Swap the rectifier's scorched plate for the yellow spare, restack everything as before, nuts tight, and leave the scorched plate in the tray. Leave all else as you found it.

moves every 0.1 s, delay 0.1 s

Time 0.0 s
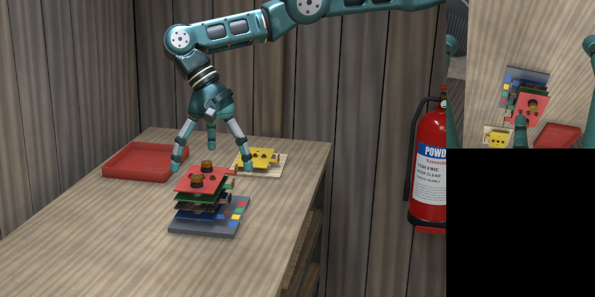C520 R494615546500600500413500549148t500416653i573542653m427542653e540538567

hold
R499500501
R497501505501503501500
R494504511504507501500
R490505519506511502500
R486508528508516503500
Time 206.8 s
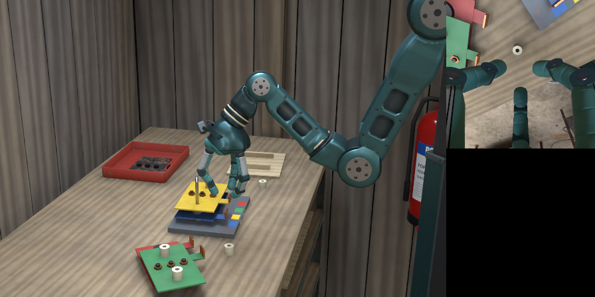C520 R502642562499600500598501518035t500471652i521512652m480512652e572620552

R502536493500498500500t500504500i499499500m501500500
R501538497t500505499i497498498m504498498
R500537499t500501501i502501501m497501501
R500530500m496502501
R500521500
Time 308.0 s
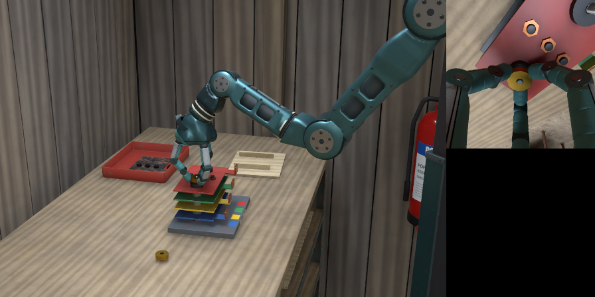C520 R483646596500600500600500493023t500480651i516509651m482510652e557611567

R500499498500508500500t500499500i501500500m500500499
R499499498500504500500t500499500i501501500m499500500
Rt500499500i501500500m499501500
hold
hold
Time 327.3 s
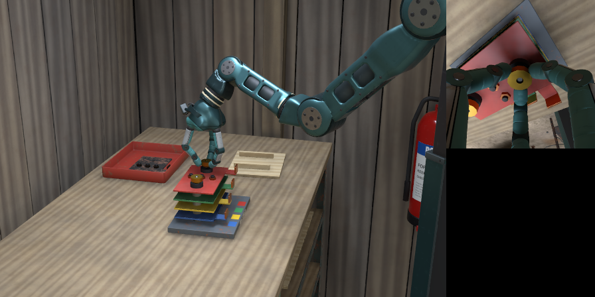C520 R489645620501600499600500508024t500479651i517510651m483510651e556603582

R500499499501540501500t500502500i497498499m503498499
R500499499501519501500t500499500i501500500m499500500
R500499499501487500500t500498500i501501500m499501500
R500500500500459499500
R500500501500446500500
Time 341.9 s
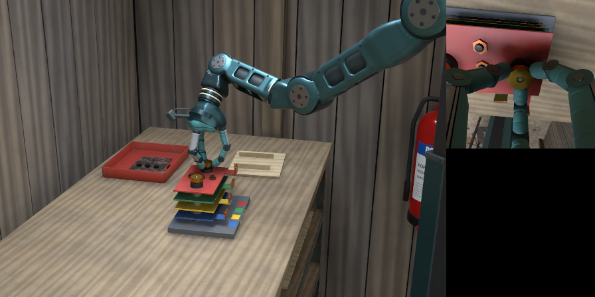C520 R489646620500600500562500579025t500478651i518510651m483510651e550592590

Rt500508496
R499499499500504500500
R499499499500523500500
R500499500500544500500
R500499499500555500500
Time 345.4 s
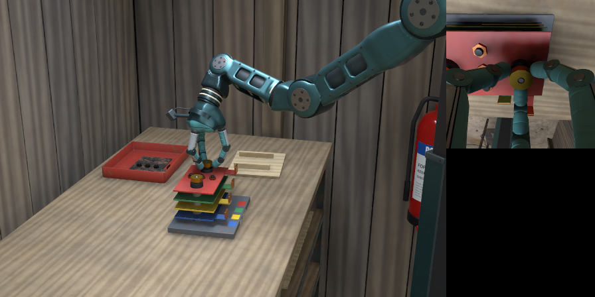C520 R489646620500600500565500576027t500478652i519511652m481511652e550594589

R500500500500541499500t500508496i487492493m513492493
R500499500500554500500t500506497i491495495m510494495
R500499500500557501500t500507497i489494495m511494494
R500499500500557501500t500508496i488493494m512493493
R500499500500554500500t500507497i490494495m510494495
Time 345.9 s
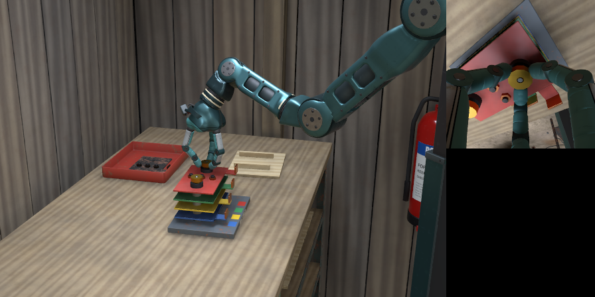C520 R489646620500600500600500507024t500479651i517510651m482510652e556603582

R500499500500539500500t500502499i497498498m503498498
R500499500500519500500t500499500i501500500m499500500
R500499500500486500500t500498500i501501500
R501500500500459500500m499500500
R500500500500446500500
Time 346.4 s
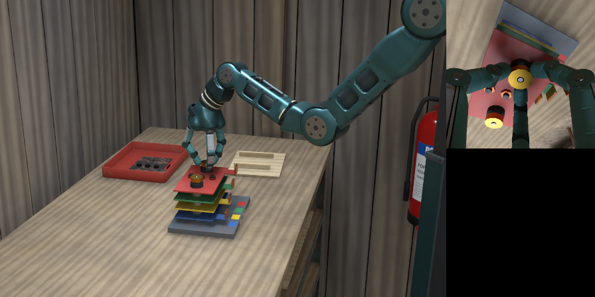C520 R489646620500600500598500480028t500478651i519511652m481511652e557606577

R500500500500443500500
R500500500500443500500
R500500500500446501500t500498501i499500501m501499501
R499499500499461501500t500500501i498499499m503498499
R499499500499481500500t500505498i491495496m509495496
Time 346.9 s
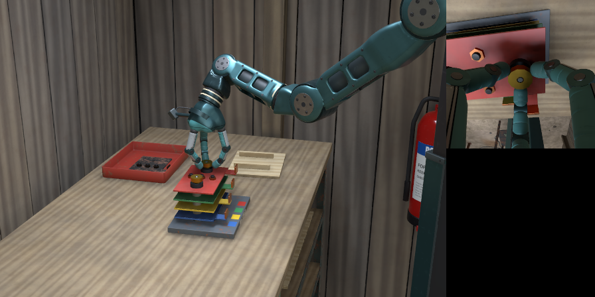C520 R489646620500600500571500570029t500476652i520511652m481511652e552596588

R500500500500514500500t500511495i486492492m514492492
R500500500501541500500t500508496i488493494m512493494
R501499499500554500500m512493494
R501499499500557500500t500507497i488493494m513493493
R500499499500557500500t500508497i487493494m514492493
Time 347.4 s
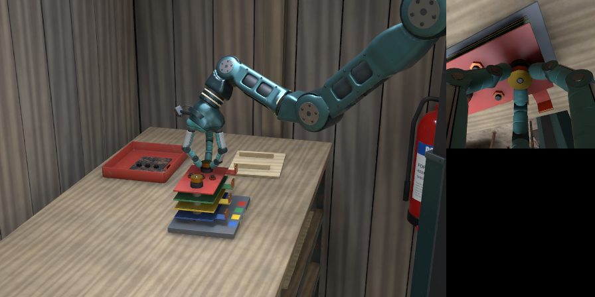C520 R489646620500600500596500528024t500479650i517510651m483510651e554601584

R500499499501554500500t500506498i490494495m510494495
R500499499501540501500t500502499i497498498m504498498
R500499499501519501500t500499500i501500500m499500500
R500499499500486500500
R500500500500459499500
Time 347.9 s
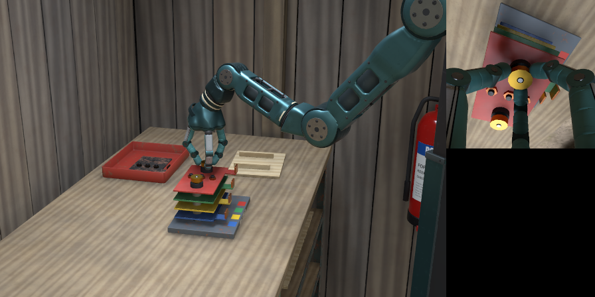C520 R489646620499600500593501463026t500478651i518511651m482510651e557607576

R500500501501446500500
R500500501500443500500
R500500501500443500500
R499499500500446500500t500496502i502501501m500500501
R500500500499461501500t500500501i498499499m502499499
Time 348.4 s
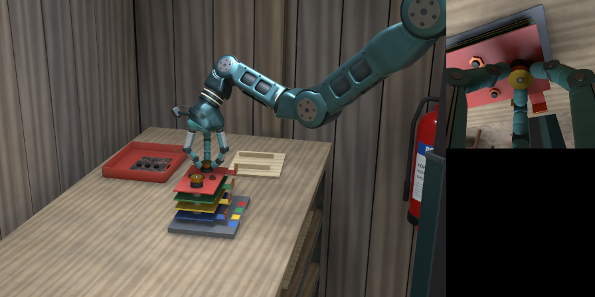C520 R489646620500600501582499558027t500477651i519511651m482511651e553599586

R500499500499482501500t500505498i492495496m509495496
R501500500500514500500t500512495i485491493m515491492
R500499500500541499500i486492493m515491492
R500499499500555500500t500504499i492495497m509495496
R500499499501557500500t500505498i492495496m510494495
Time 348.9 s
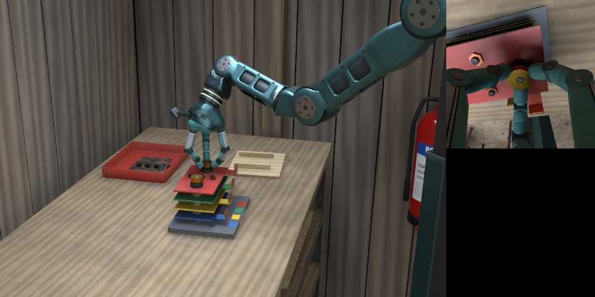C520 R489646620501600500588500547024t500479651i517510651m483510651e553598587

R500499499501557500500t500507497i490494495m511493494
R499499500500554501500t500506498i491495496m509495496
R499499500500539501500t500502500i497498499m503498499
R500499500500518500500t500499500i501500500m499500500
R500500500500486500500t500499500
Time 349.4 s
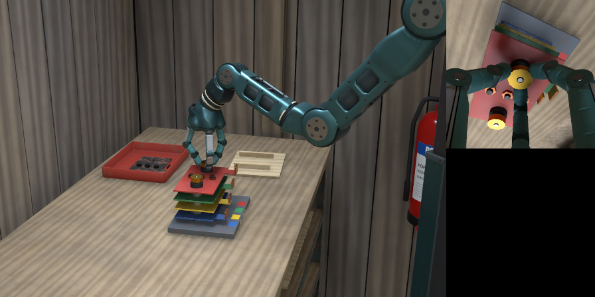C520 R489646620500600500593500464025t500479651i518510651m482510652e557607576

R500500500500459500500
R500500500500446500500
R500500500500443500500
R500500500500443500500
R499500500500446500500t500498501i501500501m499500501
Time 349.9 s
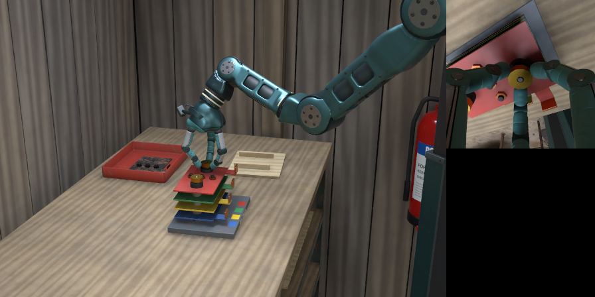C520 R489646620500600500592500540027t500477651i519511651m481511651e555602583

R499499500499461500500t500503499i495497498m505497498
R500499500499478500500t500508497i488493495m512493495
R500500500500491500500t500511495i485491492m515491492
Rt500506498i491495496m509495496
R500499500t500505498
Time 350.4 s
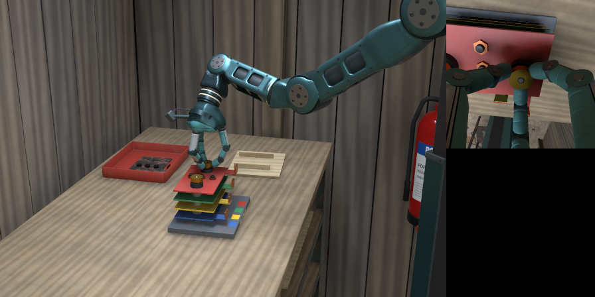C520 R489646620500600500561500579024t500479651i518510651m483510651e549592590

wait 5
R500499500
hold
hold
R500499501500523500500t500507497i488493494m512493494
R500499501500546500500t500508497
R501499500500556501500m513493493
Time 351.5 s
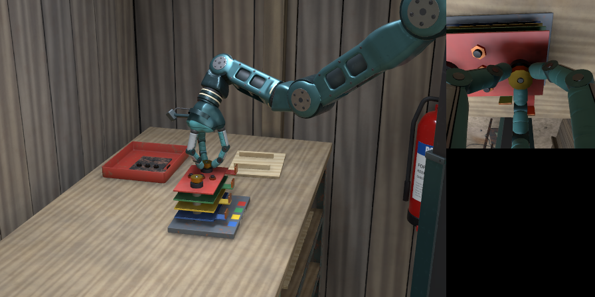C520 R489646620501600500577500564024t500479651i517510651m483510651e550594589

R501499500501557501500t500510496i486492493m515491492
R501499500500557500500t500512495i484491491m517490490
R500499500500553500500t500510496i487493493m514492493
R500499500500539500500t500503499i496498498m505497498
R501499500500519500500t500499500i501500500m499500500
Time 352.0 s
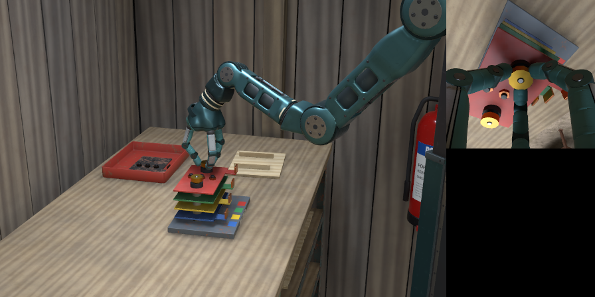C520 R489646620500600500596500471024t500480651i517510651m483510651e557606578

R501499500500487500500t500498500i501501500
R501500500500459500500
R500500500500445500500
R500500500500443500500
R500500500500442500500
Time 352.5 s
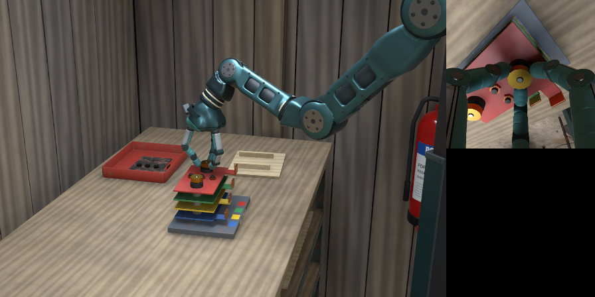C520 R489646620500600500600500509028t500477651i519511651m481511652e556604581

R500500500500446500500t500498501i500500501m501499501
R500499500499461500500t500501500i497499499m503498499
R500499500499482500500t500508497i489494495m511493494
R500500500500514500500t500515494i482490490m519489489
R500500500500541500500t500512495i484491492m516491491
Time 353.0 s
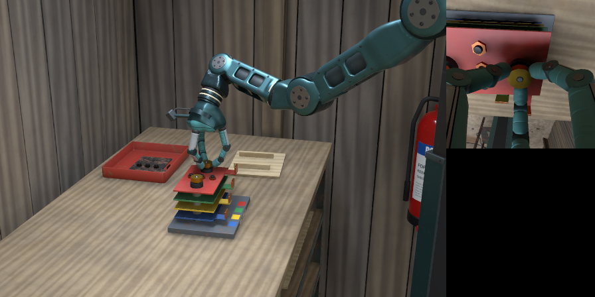C520 R489646620500600500566500575024t500479651i517510651m483510651e550593590

R500499499500554500500
R499499499500557501500t500512495i485491492m516490491
R499499499501557501500t500513494i483490490m518490490
R499499500501554500500t500510496i487492493m514492493
R499499500500539500500t500503499i495497498m505497498
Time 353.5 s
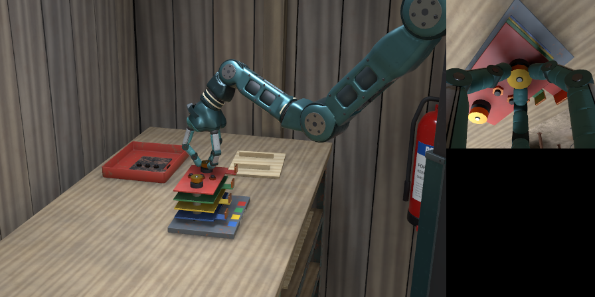C520 R489646620500600500599500487023t500479651i516509651m484510651e557605580

R499499500500518501500t500499500i501500500m499500500
R499499500500486500500t500498500i501501500
R500500500500459499500t500499500
R500500501500446500500
R500501501500443500500
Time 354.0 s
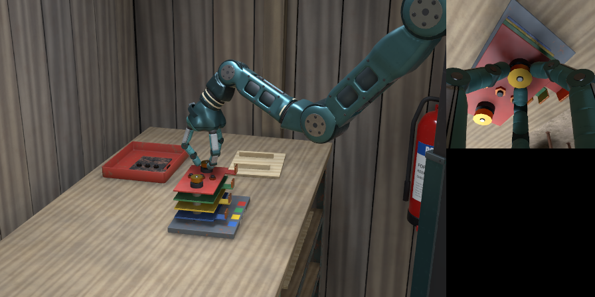C520 R489646620500600500600500500027t500477651i519511652m482510651e557606579

R500500500500443500500
R500499500499446500500t500500501i500500501m498501501
R500499500499461500500t500501500i498499500m502499500
R500500500499481500500t500507497i490494495m510494495
R500501499500513500500t500514494i483490491m518490491
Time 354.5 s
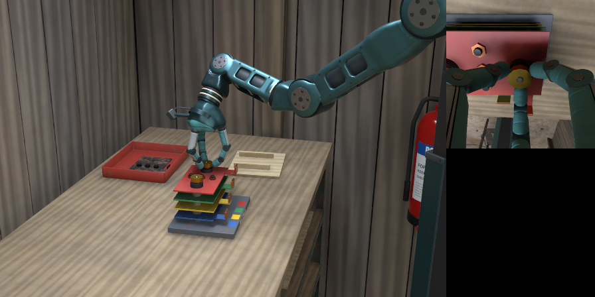C520 R489646620500600500565500576027t500477652i518510652m481511652e550594589

R500500500500540500500t500510496i487493493m513492493
R501499499500553500500
R501499499500555500500i489494495
R500500499500554500500i488493494m514492493
R500499499500550500500t500511495i486492492m516491491
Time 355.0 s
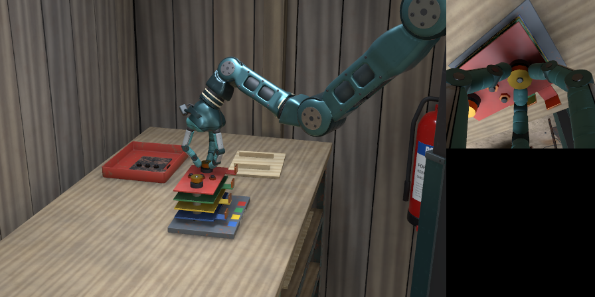C520 R489646620500600500599500510024t500479651i517510651m483510651e556603582

R500499499501537501500t500513494i484490491m518490490
R500499499501523501500t500510496i487492493m514492493
R500499499501514500500t500503499i495497498m505497498
R500499499500508499500t500499500i501500500m499500500
R499499499500504500500t500498500i501501500m499501500
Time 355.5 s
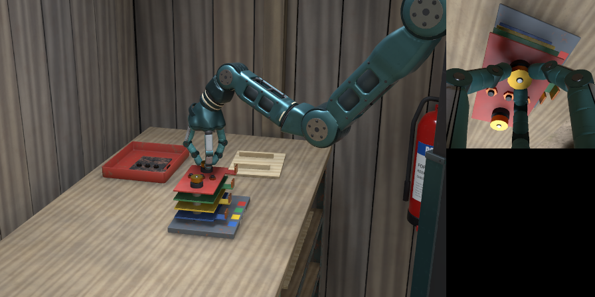C520 R489646620499600500592501461024t500479651i517510651m482510652e557607576

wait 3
Rt500501500
hold
R501501499
hold
Ri498499499
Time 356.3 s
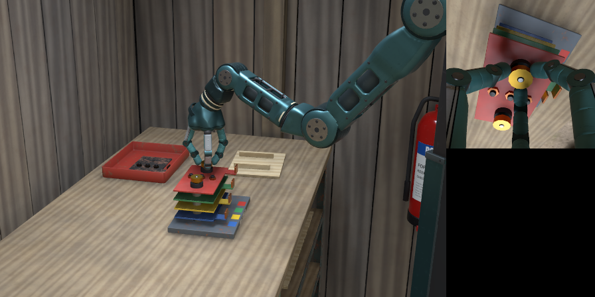C520 R489646620499600500591501459028t500478651i519511651m481511652e557607576

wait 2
R500493499t500494500i504502499m495503500
R501485499t500486501i511507500m489506501
R501477499500499500500t500480501i519511500m485509501
R503474498500498499500t500481501i519511502m483510501
R508476495500495500500t500483500i517510501m483510500
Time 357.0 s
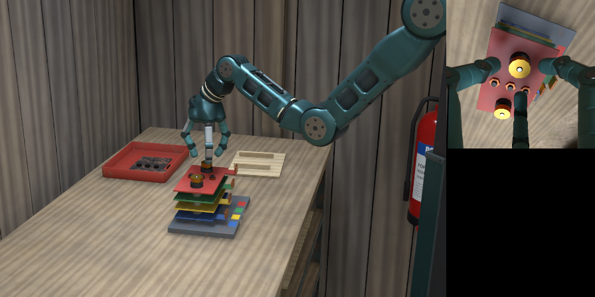C520 R489639619499600500591500460057t500461652i532518651m469518653e556606576

R514481491500492500500t500484500i515509501m483510500
R518485489500491500500t500483500i515509500m483510500
R518486489500491499500t500482500i516509500m483510500
R514490491500492499500t500482500i516509500m484509500
R508494494500495500500t500481500i516509500m484509500
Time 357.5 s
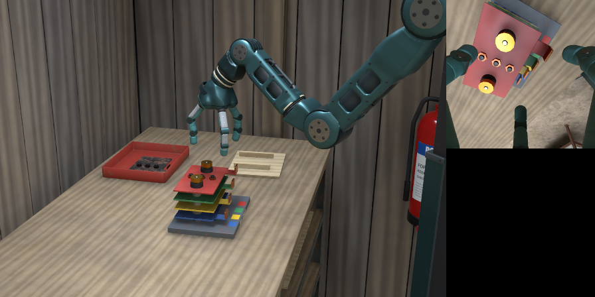C520 R497630614500600501596501473114t500434653i556532653m444533653e558608576

R504497498499498500500i514508499m486508499
Rt500491499
Rt500496500
Rt500498500i502501500
hold
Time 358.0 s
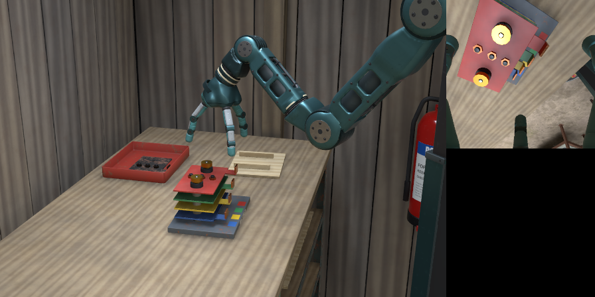C520 R499629613500600500597500476148t500416652i572542652m427542652e559608576

hold
hold
hold
R499500500
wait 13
R500499500
hold
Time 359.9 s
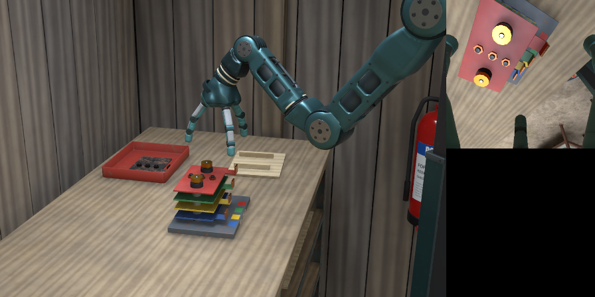C520 R498629613500600500597500476148t500416653i573542652m427542652e559608576

hold
R500500500
done
